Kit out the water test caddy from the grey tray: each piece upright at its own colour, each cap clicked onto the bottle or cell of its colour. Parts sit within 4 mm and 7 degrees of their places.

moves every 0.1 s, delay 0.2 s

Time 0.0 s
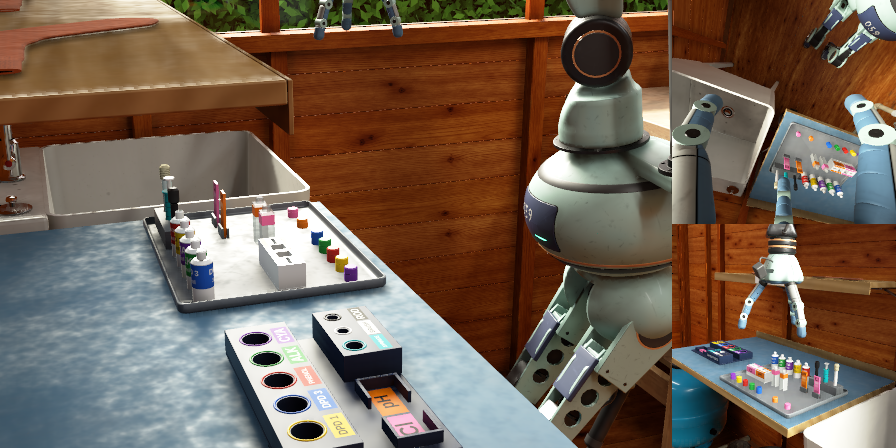C519 R507553684500600500516500401142t500418647i571541647m429541647e587468660

hold
B501501500
B504505502
B507511504
B511516506
B514521507
B517525508
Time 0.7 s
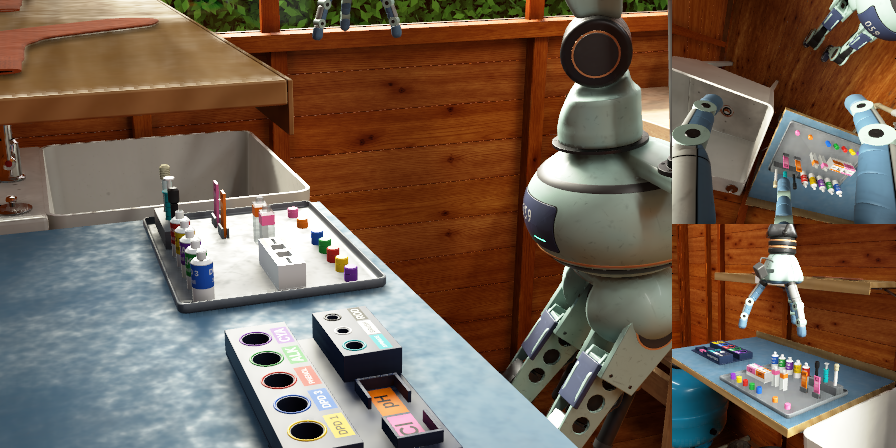C519 R505553680500600500516500401142t500418647i571541647m429541647e585468655

B520529509
B522532511
B524535512
B525536512
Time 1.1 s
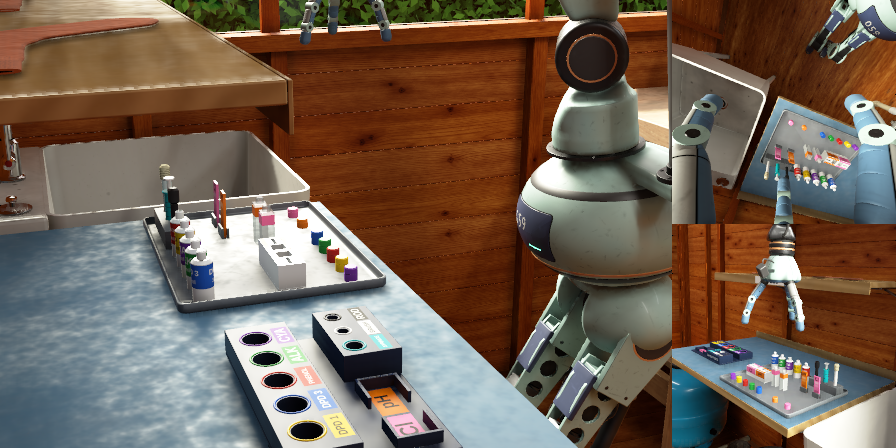C519 R499553665500600500519500402142t500418647i571541647m429541647e579468641

B525536512
B525537513
B524536512
B523534512
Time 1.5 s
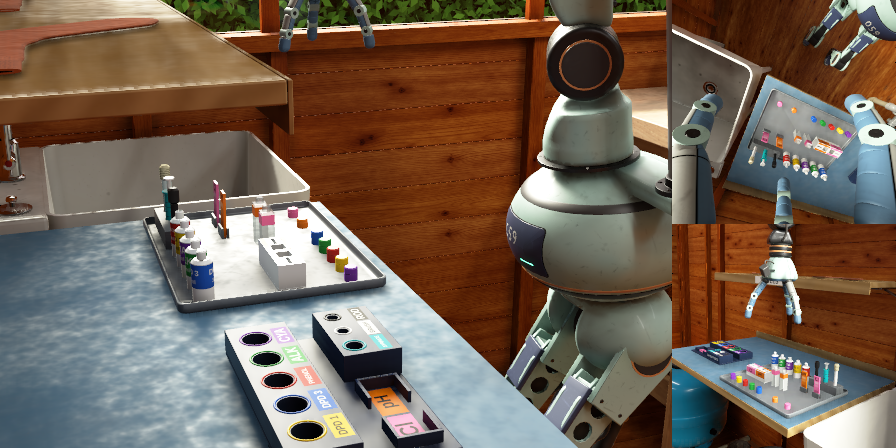C519 R491553643500600500523500403142t500418647i571541647m429541647e572468622

B522531511
B520529510
B517526508
B515522507
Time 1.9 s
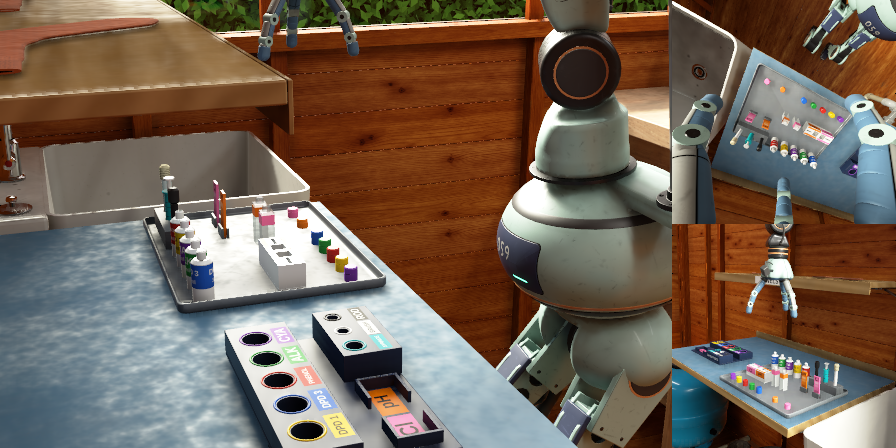C519 R484553623500600500526500403142t500418647i571541647m429541647e566468606

B512516506
B508511504
B504506502
hold
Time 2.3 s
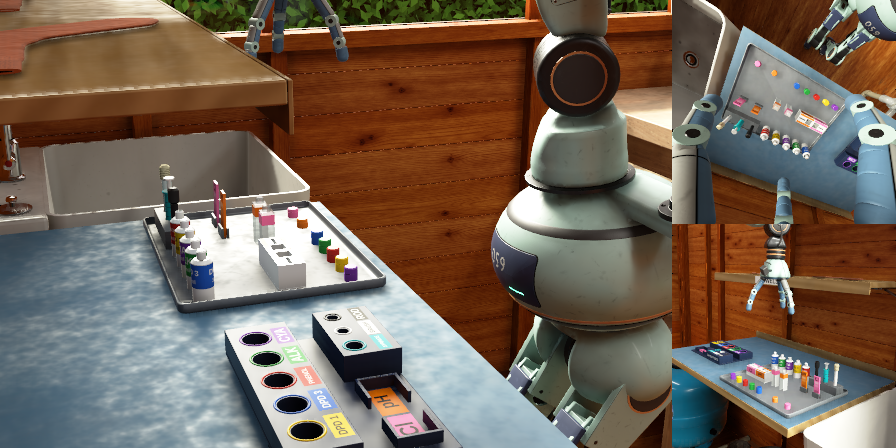C519 R480553610500600500528500404142t500418647i571541647m429541647e563468597

hold
hold
hold
hold
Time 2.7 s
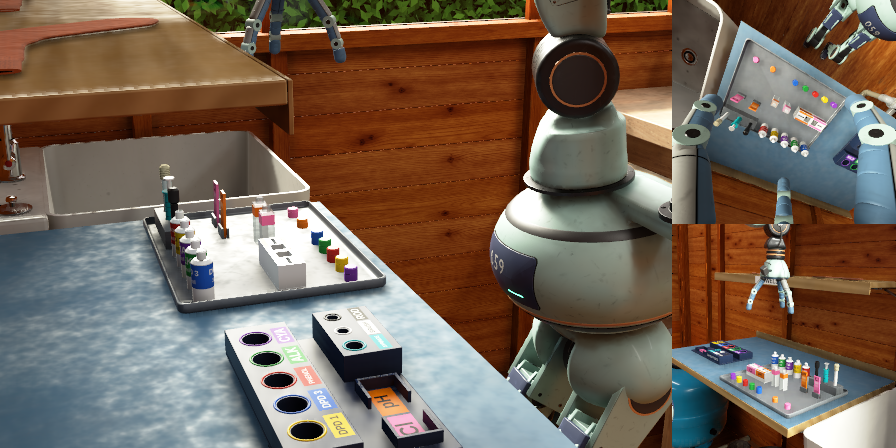C519 R480553610500600500528500404142t500418647i571541647m429541647e562468596

hold
hold
R499505492500506500500t500504500i496498500m504498500
R498511483500513500500t500512500i490494500m510494500
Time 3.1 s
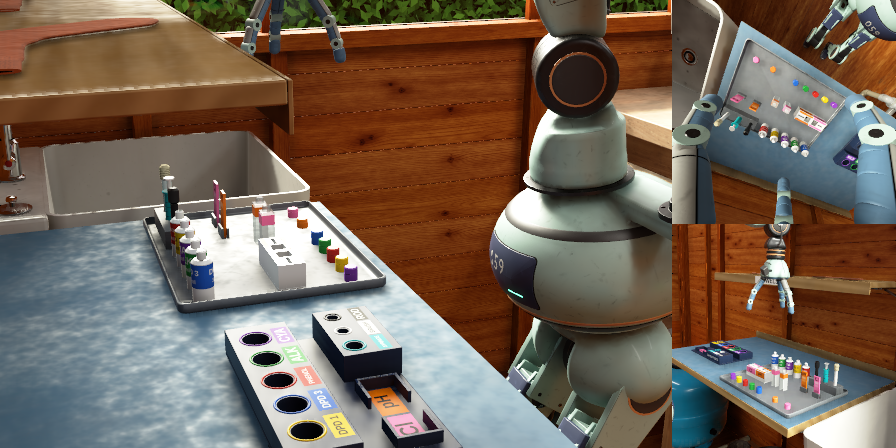C519 R480553610500600500528500404142t500418647i571541647m429541647e562468596

R498515478500517500500i490494500m510494500
R498515476500518500500t500510499i491495499m509495499
R497516475500519500500t500506500i491495500m509495500
R497516475500519500500t500505500i490495500m510495500
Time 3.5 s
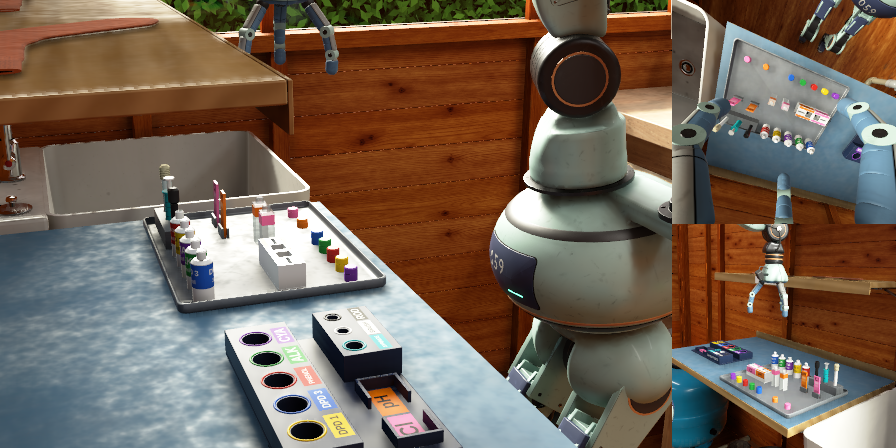C519 R479558602500600500509500400124t500430647i561535647m439535647e561469595

R497516475499519500500t500505500i490494500m510494500
R497516475499519501500t500507500i490494500m510494500
R498516475499519500500t500508500i490494500m510494500
R498516475500519500500t500508500i490494500m510494500
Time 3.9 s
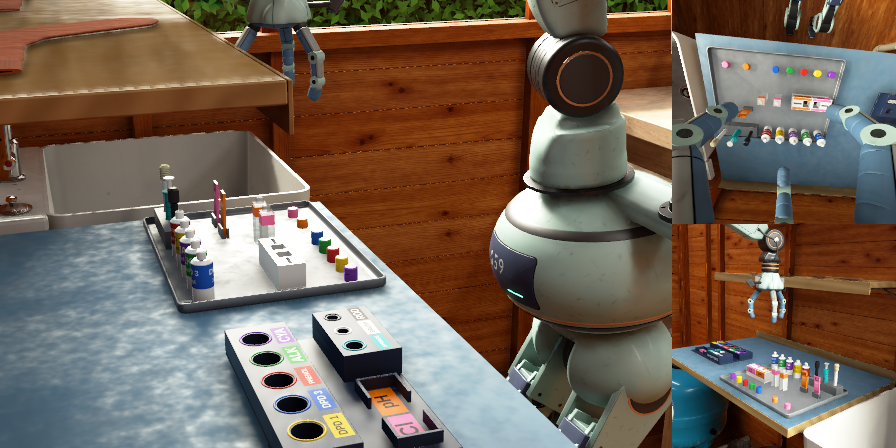C519 R478565591500600500480500402101t500437647i549528647m451528647e558470593

R497516476500519500500t500508500i496498500m504498500
R497517476499520500500t500509500i496498500m504498500
R498519478499520501500t500509500
R498522480500519501500t500500499
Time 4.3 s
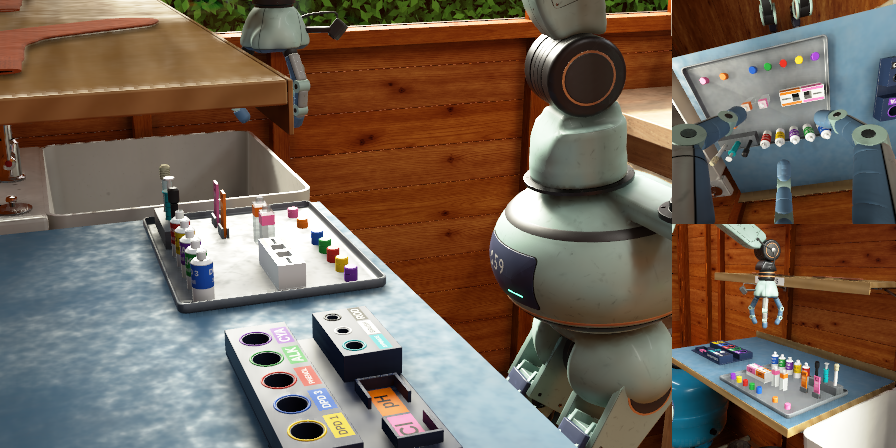C519 R477572580501600500452501412080t500447647i540523647m460523647e553471590

R498524484500519500500t500509499i485491497m515491497
R499527488499519500500t500504500i499499500m501499500
R499528492499519500500t500512499i489493497m511493497
R499528494500519500500t500500501i506504501m494504501
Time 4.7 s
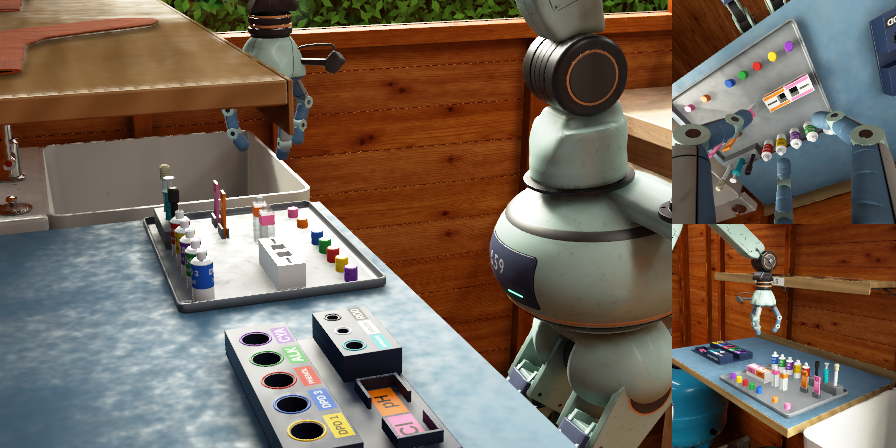C519 R476582572500600500429501430062t500456646i532518646m468518646e547474588

R500529495500519500500
R500529496500518501500
R500529498500518501500t500498500
R500529499499516500500
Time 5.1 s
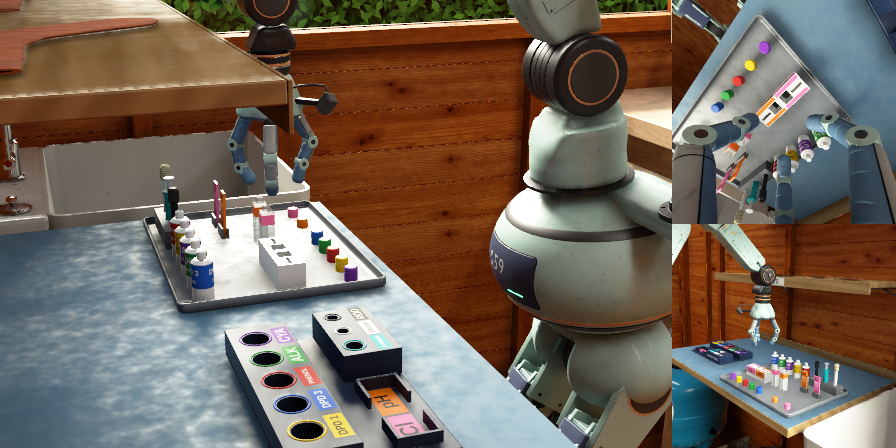C519 R476595570501600500412501453066t500458647i535521647m465521647e540478585

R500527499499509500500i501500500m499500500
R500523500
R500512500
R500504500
